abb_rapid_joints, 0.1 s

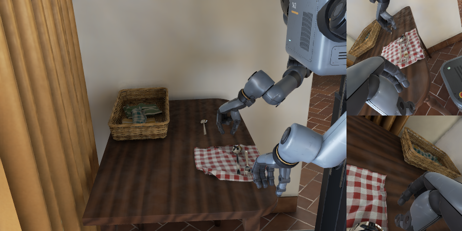R joints -18 25 -57 123 -38 -89 85, 323 -105 69, 0 0 -100, 86 -51 0, 8, tips 17 29 123, 25 63 125, 6 44 75, -13 40 67. L joints 29 103 -98 128 -11 10 42, 260 264 73, -1 -1 -100, -31 95 0, 29, tips 17 -24 123, 26 -70 125, 6 -70 124, -15 -70 121. Torso joints 723. Base. Camera 538 1063 648, -1 -92 -40, -100 3 -4
T_ROB_R: MoveAbsJ [-17.5,24.9,-57.4,122.6,-38.0,-89.5,85.4], vmax, fine, tool0;
T_ROB_R: g_MoveTo 7.8;
T_ROB_R: Set_thumb [16.9,29.2,123.1];
T_ROB_R: Set_index [25.0,63.3,125.3];
T_ROB_R: Set_middle [5.6,43.6,74.8];
T_ROB_R: Set_ring [-13.1,40.3,66.6];
T_ROB_L: MoveAbsJ [28.6,102.9,-98.4,128.2,-10.5,10.0,41.6], vmax, fine, tool0;
T_ROB_L: g_MoveTo 29.3;
T_ROB_L: Set_thumb [16.8,-23.8,123.4];
T_ROB_L: Set_index [25.6,-69.5,124.6];
T_ROB_L: Set_middle [5.6,-69.7,124.4];
T_ROB_L: Set_ring [-14.6,-69.8,120.9];
Set_torso [722.7];
Set_base [0.0,0.0,0.0];

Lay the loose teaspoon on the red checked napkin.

T_ROB_R: MoveAbsJ [-18.7,29.2,-51.8,124.9,-33.9,-85.9,83.6], vmax, fine, tool0;
T_ROB_R: g_MoveTo 8.0;
T_ROB_R: Set_thumb [16.5,29.4,123.3];
T_ROB_R: Set_index [24.4,63.2,125.2];
T_ROB_R: Set_middle [5.6,43.7,74.9];
T_ROB_R: Set_ring [-13.2,40.4,66.1];
T_ROB_L: g_MoveTo 28.9;
T_ROB_L: Set_thumb [16.9,-23.7,123.4];
T_ROB_L: Set_index [25.2,-69.6,124.5];
T_ROB_L: Set_middle [5.6,-69.8,124.4];
T_ROB_L: Set_ring [-14.3,-69.8,120.8];
